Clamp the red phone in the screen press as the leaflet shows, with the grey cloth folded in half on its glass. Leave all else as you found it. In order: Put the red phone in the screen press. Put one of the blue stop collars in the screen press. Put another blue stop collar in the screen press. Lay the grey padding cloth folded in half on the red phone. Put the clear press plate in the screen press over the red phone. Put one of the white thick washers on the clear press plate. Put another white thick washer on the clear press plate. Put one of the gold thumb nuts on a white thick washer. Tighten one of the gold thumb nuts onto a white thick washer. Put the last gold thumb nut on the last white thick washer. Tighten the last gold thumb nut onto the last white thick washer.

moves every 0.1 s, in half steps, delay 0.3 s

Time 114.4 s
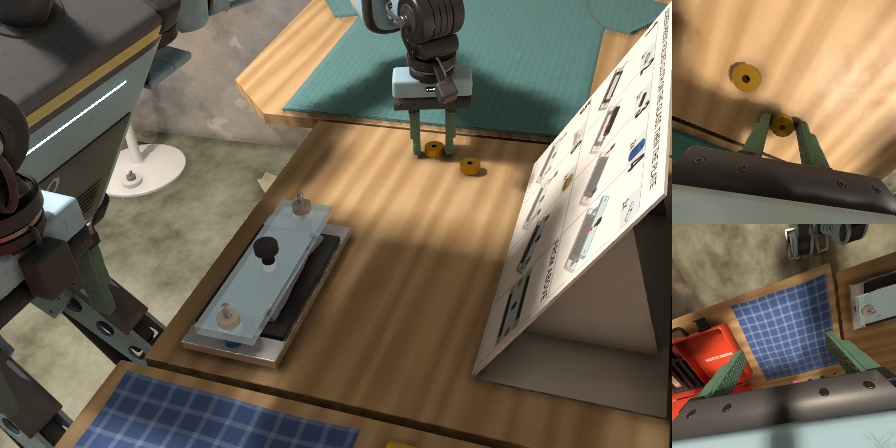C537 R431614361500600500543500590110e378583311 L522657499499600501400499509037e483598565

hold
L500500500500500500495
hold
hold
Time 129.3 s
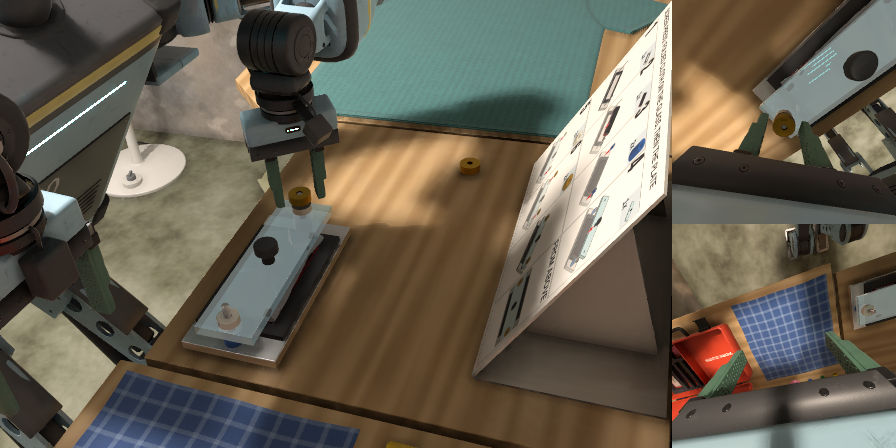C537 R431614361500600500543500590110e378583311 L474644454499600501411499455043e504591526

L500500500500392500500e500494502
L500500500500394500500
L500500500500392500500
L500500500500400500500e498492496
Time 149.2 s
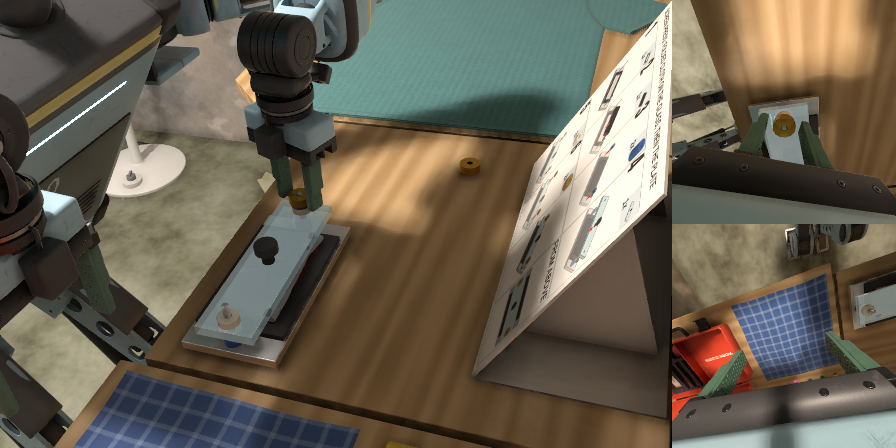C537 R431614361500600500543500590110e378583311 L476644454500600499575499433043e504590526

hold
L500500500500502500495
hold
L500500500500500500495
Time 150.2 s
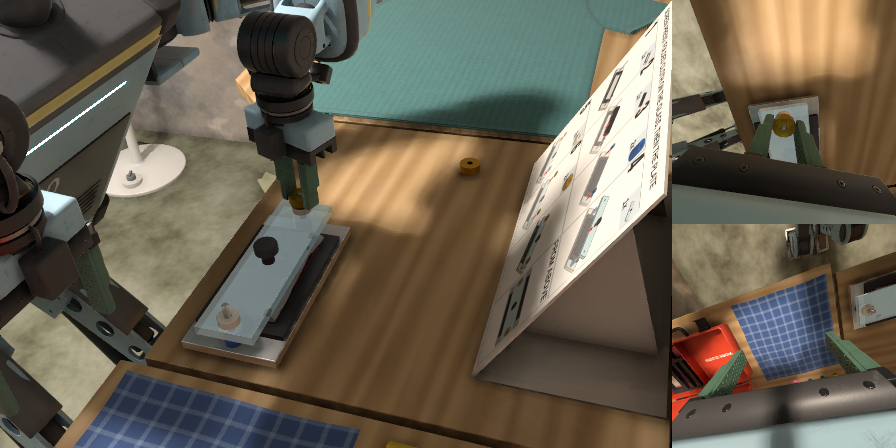C537 R431614361500600500543500590110e378583311 L476644454500600499574499433029e504590526

L500500500500594500500
L500500500500560500500
hold
L500500500500504500500
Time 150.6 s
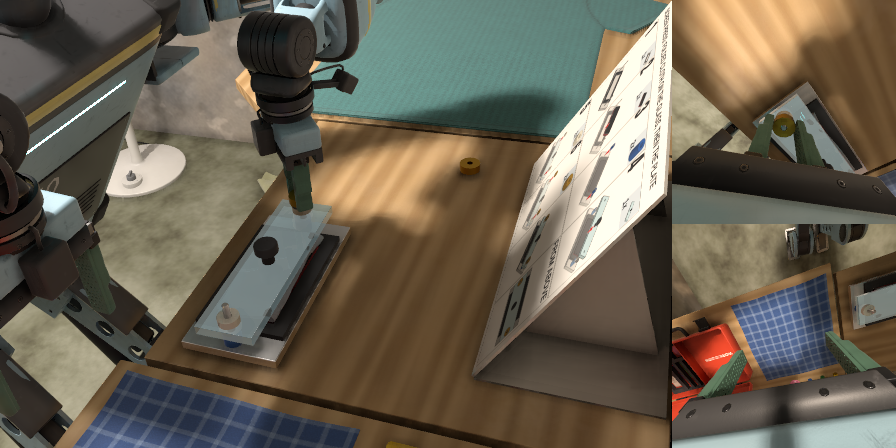C537 R431614361500600500543500590110e378583311 L476644453499600499524499403029e504590526

hold
hold
L500500500500542500500
L500500500500584500500e500498500
L500500502500602500500
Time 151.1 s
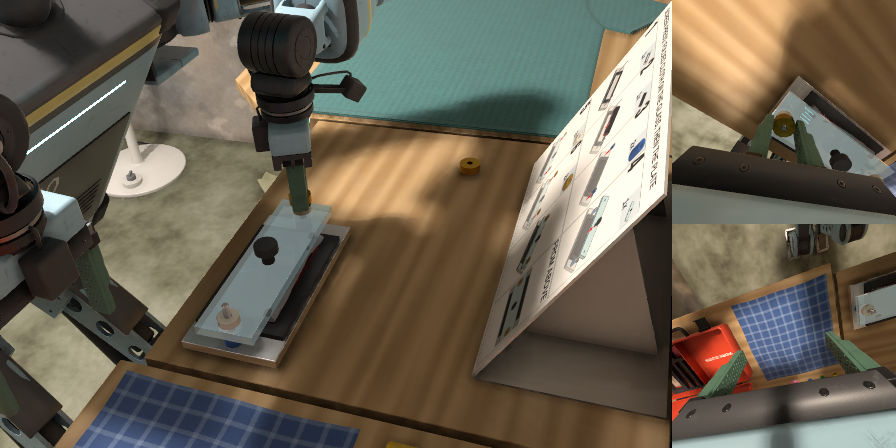C537 R431614361500600500543500590110e378583311 L476644453499600499507499400029e504591526

L500500502500596500500
L500500502500560500500
L500500502500522500500
hold
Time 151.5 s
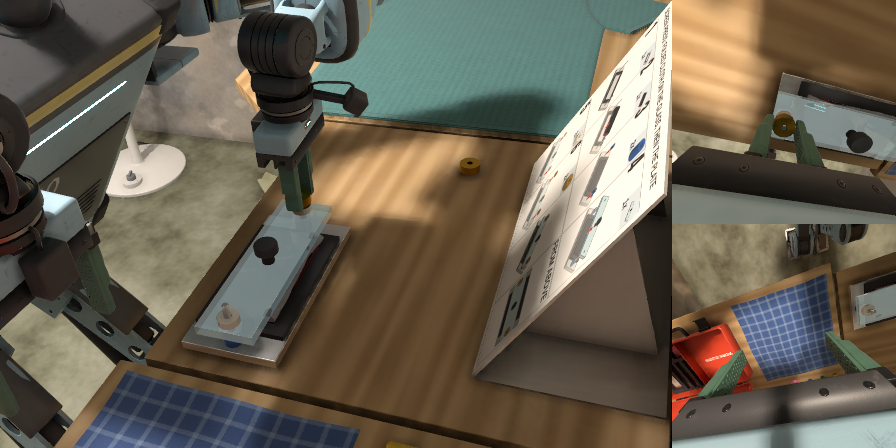C537 R431614361500600500543500590110e378583311 L475644453499600500458499409029e504591526

hold
L500500502500540500500e498494498
L500500502500584500500
L500500502500600500500
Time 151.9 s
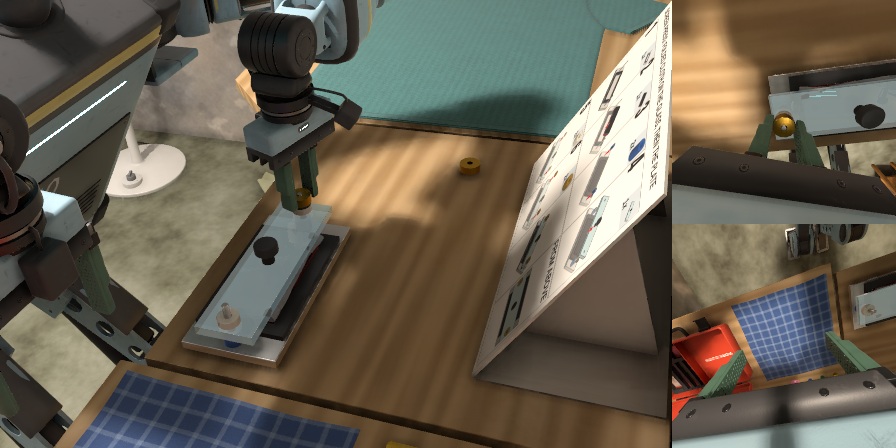C537 R431614361500600500543500590110e378583311 L475644453499600500435499424029e504592526

L500500502500594500500
L500500502500560500500
hold
L500500502500504500500
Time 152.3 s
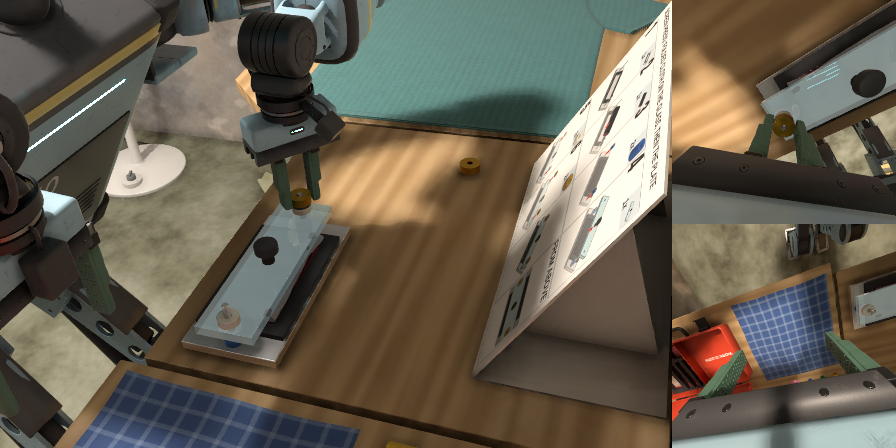C537 R431614361500600500543500590110e378583311 L474644454499600500407499463029e504592526

hold
hold
L500500502502542500500e502494500
L500502502502584498500
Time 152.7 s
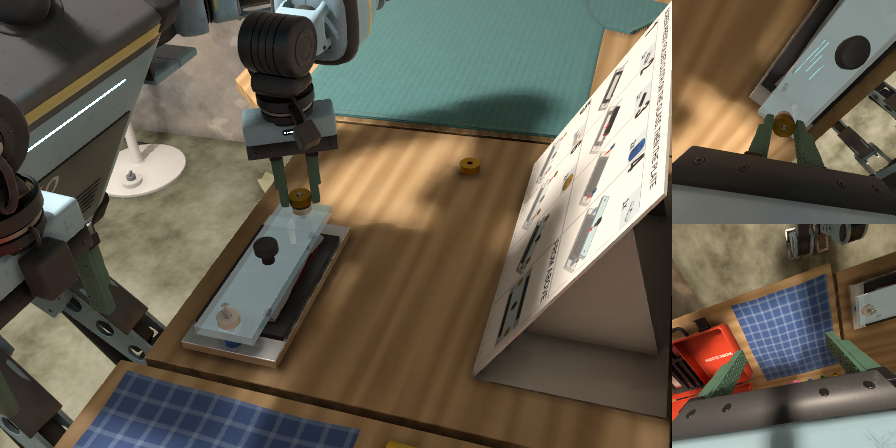C537 R431614361500600500543500590110e378583311 L474644454499600500401499490029e504593526

L500502502500600500500
L500502502500596500500e498502498
L500502502500560500500
L500502500500522500500
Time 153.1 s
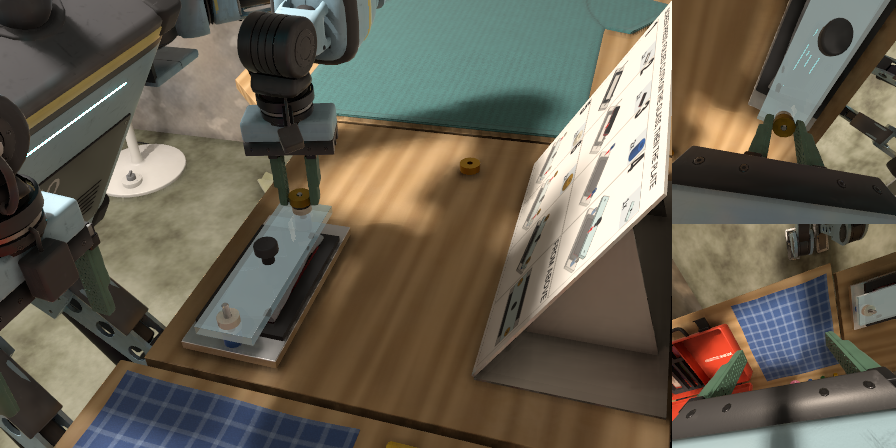C537 R431614361500600500543500590110e378583311 L474644455500600501404500529029e504593526

hold
hold
L500502502500542500500
L500500502500584500500
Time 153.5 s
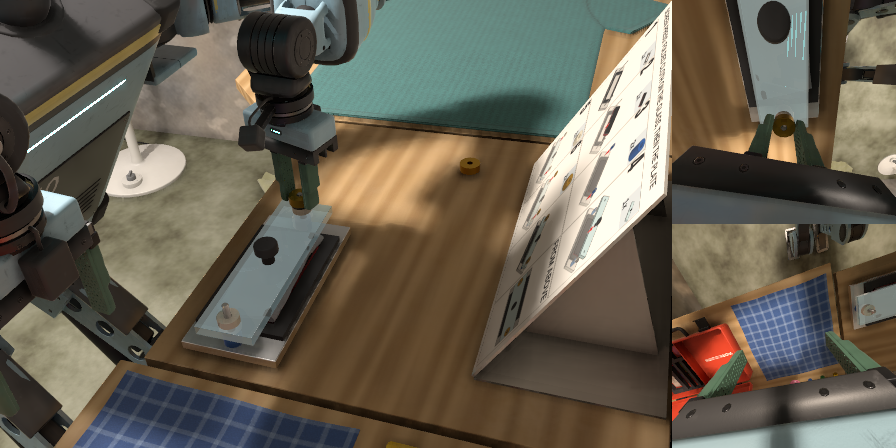C537 R431614361500600500543500590110e378583311 L474644455500600501421499562029e504593526

L500502500500600500500e500500498
L500502500500596500500
L500502500500560500500
L500502500500522500500
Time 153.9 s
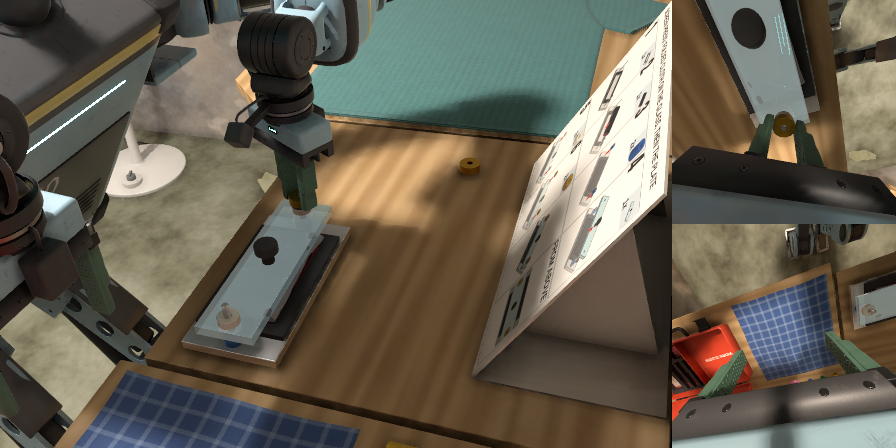C537 R431614361500600500543500590110e378583311 L474644455500600501444500583029e504594526

hold
hold
L502502500500542500500
L502502502500584500500
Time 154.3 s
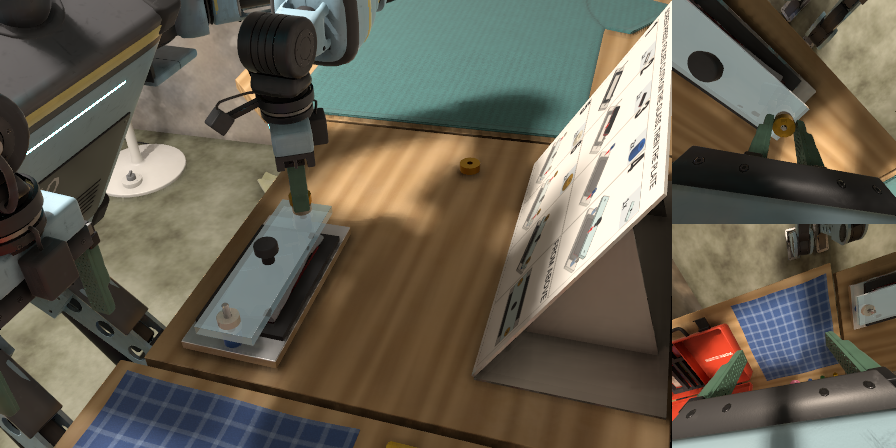C537 R431614361500600500543500590110e378583311 L475644455501600501486499599029e504594526

L502502502500600500500e498500498
L502502502500596498500
L502502500500560498500
hold
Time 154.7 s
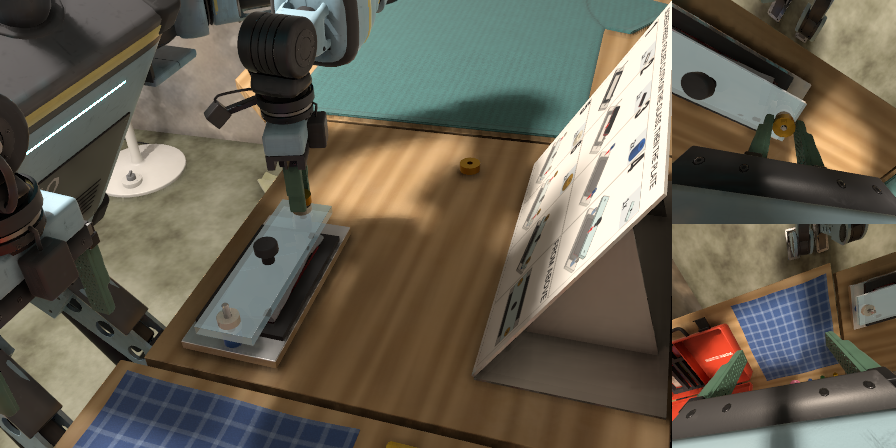C537 R431614361500600500543500590110e378583311 L475644456501600500517500599029e504595526

hold
L502502502502500500500
hold
hold
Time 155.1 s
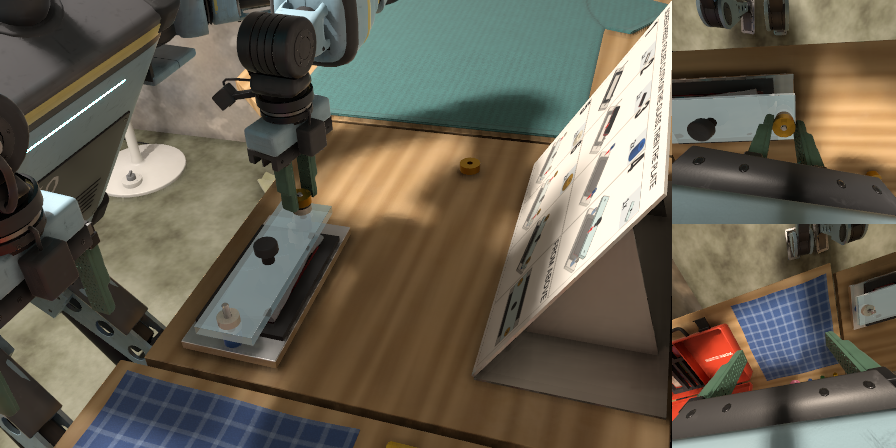C537 R431614361500600500543500590110e378583311 L476644455501600500559500581029e504595526

L502500500500542500500
L500500500500584500500
L502500500500600500500e500500498
L502502500500596500500
L502502500500560500500
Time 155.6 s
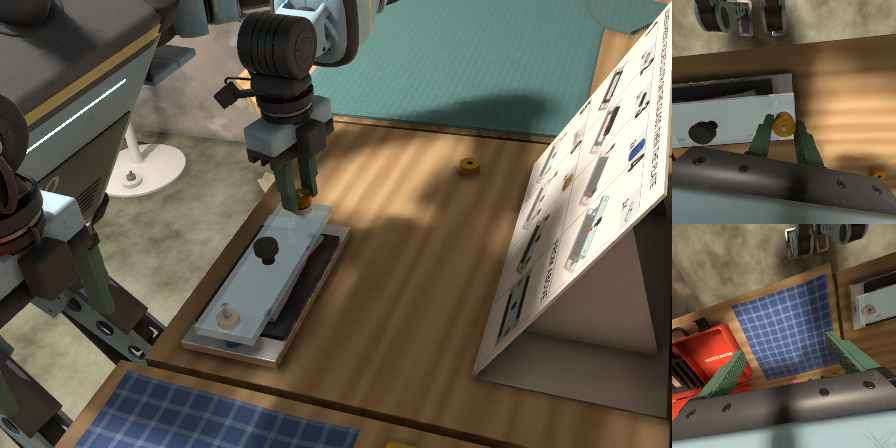C537 R431614361500600500543500590110e378583311 L476644455501600500569499573029e504595526

L502502500500522500500
hold
hold
L502500500500542500500
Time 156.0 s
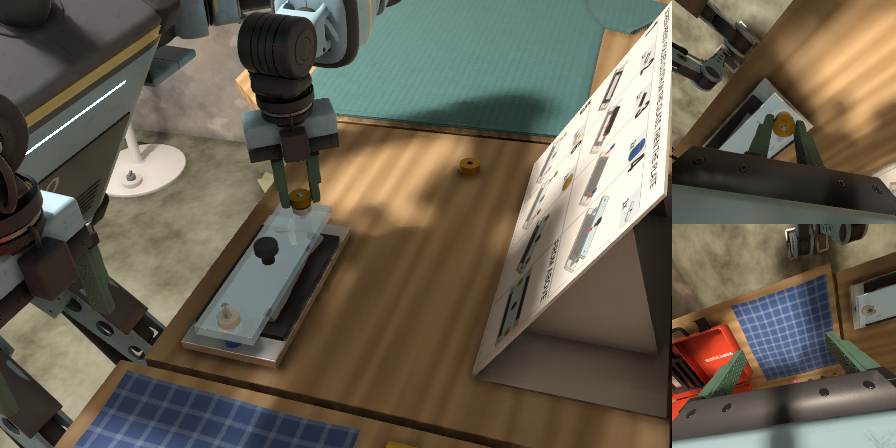C537 R431614361500600500543500590110e378583311 L476644455501600499598499519029e504595526

L500500500500576500500e500498500
L500500500500558500500
L500500500500522500500
hold
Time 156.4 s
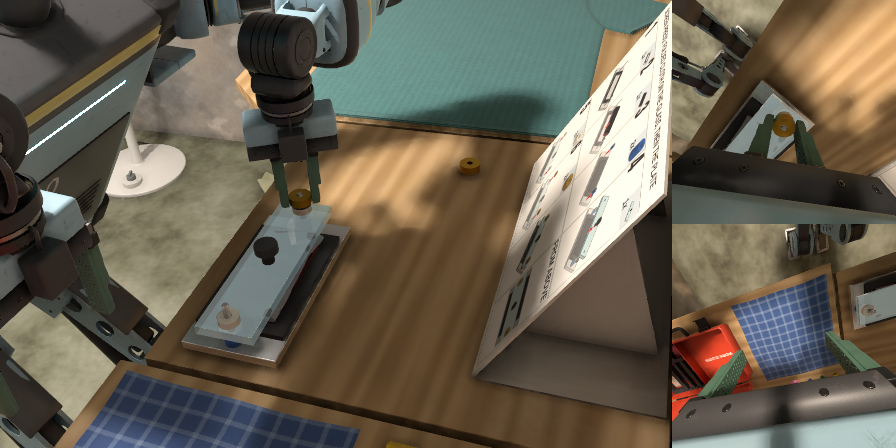C537 R431614361500600500543500590110e378583311 L476644455501600499600499505029e504596526

hold
L500500500500500500515
L500500500500500500514
hold
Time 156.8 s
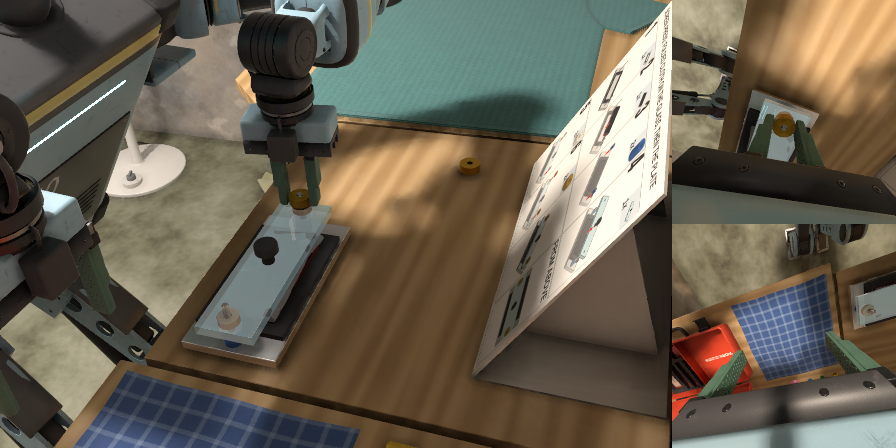C537 R431614361500600500543500590110e378583311 L476644454500600499598499479029e504595526

hold
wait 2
L500500500500454500500
L502500500500408500500
L500500500500392500500e500494500
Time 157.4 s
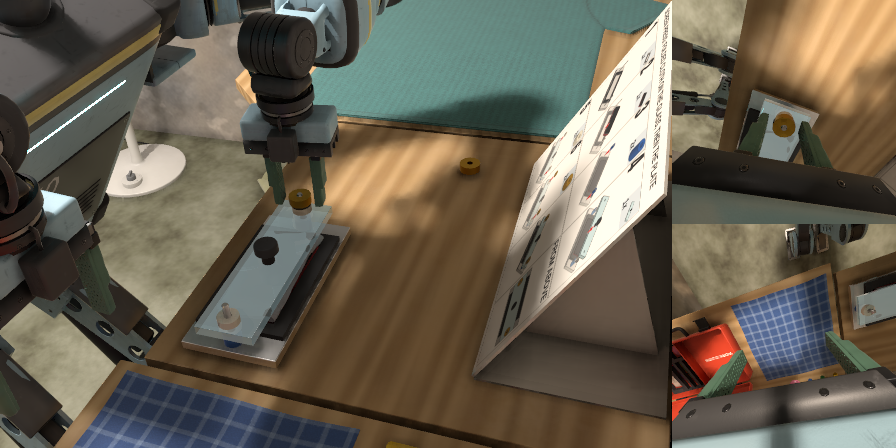C537 R431614361500600500543500590110e378583311 L476644454500600499598499479043e504595526

L500500500500392500500
L500500500500392500500
L500502500500392500500e500496500
L500502500500392500500
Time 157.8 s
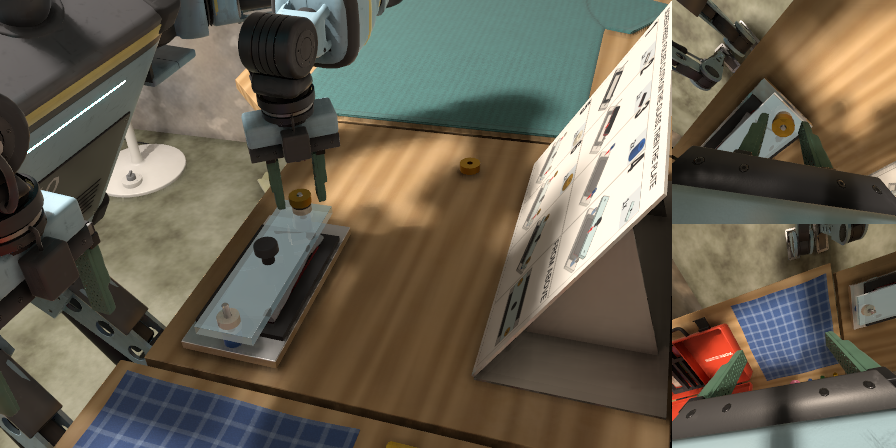C537 R431614361500600500543500590110e378583311 L476644455501600499591499541043e504595526

L500500500500392500500
L500498500500390500500e500492502
L500498500500390500500
L500500498500390500500
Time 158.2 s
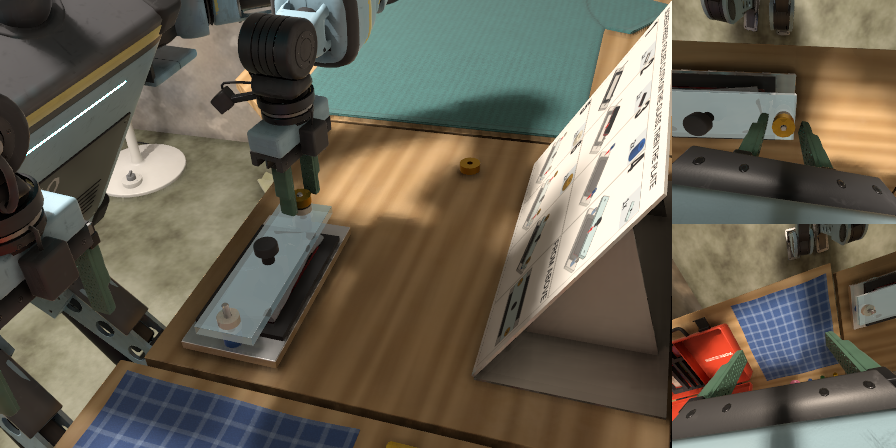C537 R431614361500600500543500590110e378583311 L476645456501600500543499590043e504594526

L498502500500390500500
L500500500500392500500e500496502
L500498500500392500500
L500498500500390498500
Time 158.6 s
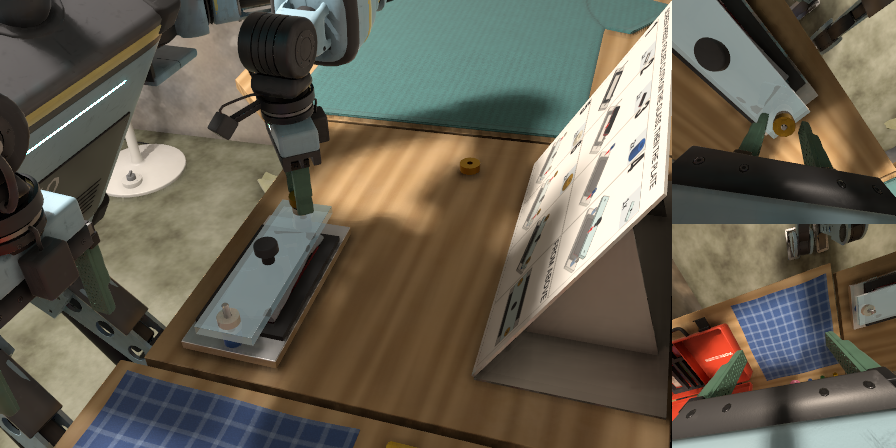C537 R431614361500600500543500590110e378583311 L475645455500600501463499593043e504594526

L500500500500392498500e500492498
L500502500500392500500
L500500500498398500500
L500500500500436500500
